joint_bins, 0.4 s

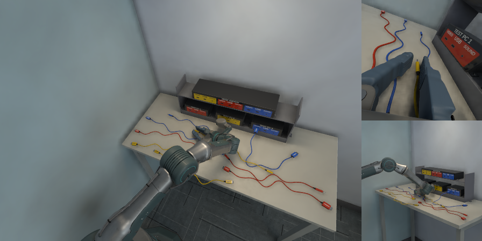R joints 26 66 66 -105 -80 -136, 749 -89 20, 38 87 -31, 93 -37 9, 21. Torso joints 26. Base. Camera 128 -377 945, 54 34 -77, 38 -91 -13

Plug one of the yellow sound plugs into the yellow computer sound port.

128 129 126 128 127 129 18 128 128 128 128
